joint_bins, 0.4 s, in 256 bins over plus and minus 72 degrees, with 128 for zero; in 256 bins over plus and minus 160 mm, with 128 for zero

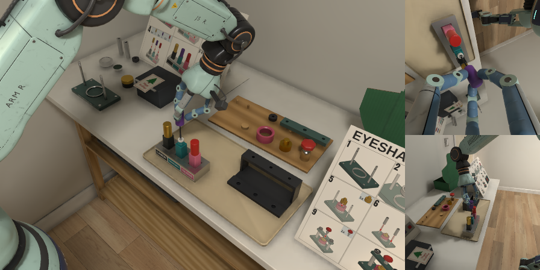R joints 2 36 82 16 78 -149, 474 49 187, -36 29 -89, -68 57 46, 21, tips 0 -18 147, 16 9 147, -17 9 147. Torso joints 284. Base. Camera 50 -519 766, 48 55 -68, 76 -65 0

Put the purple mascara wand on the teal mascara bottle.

128 133 130 129 121 126 11 128 128 128 127 128 127 129 128 127 128 128 128 128
